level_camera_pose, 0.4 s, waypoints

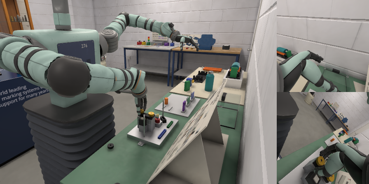R 5 363 711, -1 100 -2, 35 2 94, 35, tips 12 16 105, 20 63 105, 5 63 105. L 288 129 1009, 12 64 -76, -99 0 -15, 81, tips 13 9 104, 18 -86 105, 4 -88 105. Base. Camera 469, -1 36 93, 100 2 0
R501591428499600498535502594035t500500500i500500500m500500500 L572532502512564424401500485081t500500500i500500500m500500500 B500500500

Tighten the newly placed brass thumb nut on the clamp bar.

R502590428500600500456500590035i500501500 L572532502511564424401500486081t500501500i500498500
